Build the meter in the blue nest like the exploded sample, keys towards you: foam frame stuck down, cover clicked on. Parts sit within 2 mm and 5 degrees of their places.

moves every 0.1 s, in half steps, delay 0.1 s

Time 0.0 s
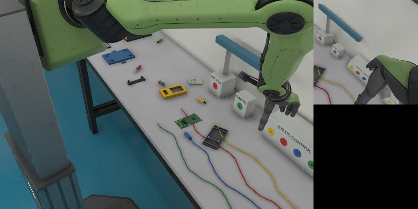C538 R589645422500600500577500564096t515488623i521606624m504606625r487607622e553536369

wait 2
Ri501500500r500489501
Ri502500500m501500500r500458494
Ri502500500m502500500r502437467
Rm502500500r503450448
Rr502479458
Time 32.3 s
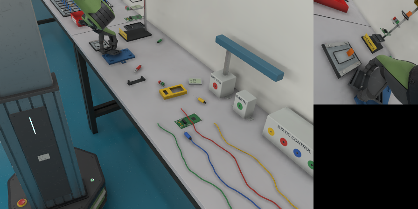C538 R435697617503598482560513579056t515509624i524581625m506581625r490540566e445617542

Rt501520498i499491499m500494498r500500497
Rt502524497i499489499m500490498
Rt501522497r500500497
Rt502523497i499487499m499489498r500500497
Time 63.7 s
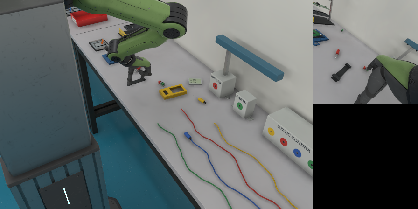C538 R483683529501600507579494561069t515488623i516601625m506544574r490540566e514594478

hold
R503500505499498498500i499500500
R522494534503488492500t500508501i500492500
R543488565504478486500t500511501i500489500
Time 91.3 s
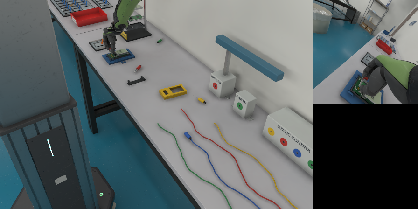C538 R441688602499600500441500581023t515526624i523561624m507566626r489543556e479581546

hold
Ri500499500
hold
Rt500510498i500499500
R500504500t500512497i499498499m500489496
R500516500e499518498
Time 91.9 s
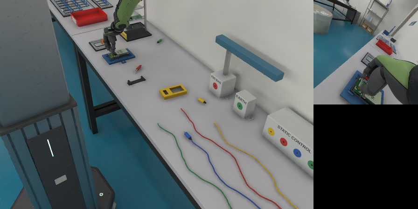C538 R441687602498600499441500581021t515526624i523559624m506566626r489543556e479581546

R500528500t500512497i500498499e500530500
R498530501t500513497m500488496e500530500
R498518501e500518500
hold
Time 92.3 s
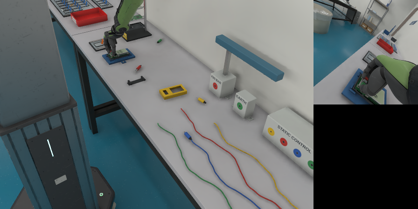C538 R441693602498600500441499581021t515526624i523558623m506566626r489543556e479587546

Rt499515497m499490497
Rm499489496
hold
R500500500
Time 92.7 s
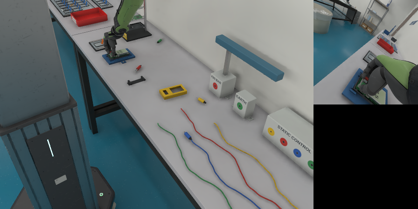C538 R441693602498600500441499581020t515526625i523557623m506566626r489543556e479587546

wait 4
Rt500507498m500494498
R502502499t500499500m500499500
Rt500498500i500502500m500501500
Rt500498500i500503500m500503500
Rt500497500i500505501m500504500
Rt500494500i500510502m500508500r500499502
Rt500496500i500511502m500506500r501498506
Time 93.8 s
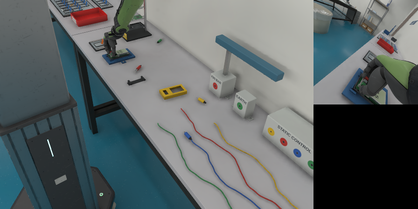C538 R441693602498600500441499581028t515522625i523561624m506570626r489543556e479587546

Ri500510501m500503500r501497507
Rr500499506
Rr500500504
Rr500500503
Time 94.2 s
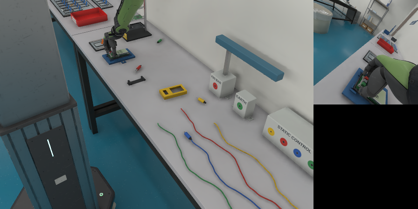C538 R441693602498600500441499581039t515519625i523573625m506574626r490540563e479587546

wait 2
Ri500501500
hold
R500498500
R500490500495500498500
R501480502488496497500
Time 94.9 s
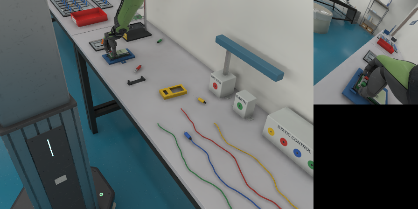C538 R441693602498600499441500581040t515519625i523574625m506574626r490540566e479585548

R499474503481492502500
R500472504478490510500
R502472504478488514500
R503470501480486520500
